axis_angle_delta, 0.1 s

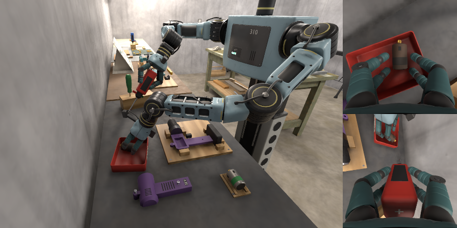R 513 -139 221, 63 14 -76, 77 -24 59, 33, tips 19 -25 130, 19 24 130, -19 24 130, -19 -27 130. L 626 20 40, 34 -34 -88, -68 -73 1, 42, tips 19 29 131, 19 -29 131, -19 -29 131, -19 29 131. Base. Camera 727 577 489, -37 -79 -49, -91 42 1

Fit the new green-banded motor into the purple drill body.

right position: 0.0 0.0 0.1; rotation: -0.76 -0.65 0.03 0.1; gripper: 1.8; thumb: -0.1 2.6 -1.1; index: 0.0 -3.9 -2.1; middle: 0.0 -3.9 -2.1; ring: 0.0 4.0 -2.0
left position: 0.0 0.0 2.0; gripper: 4.3; thumb: 0.0 0.1 0.0; index: 0.0 -0.1 0.0; middle: 0.0 -0.1 0.0; ring: 0.0 0.1 0.0
base: 0.0 0.0 0.0
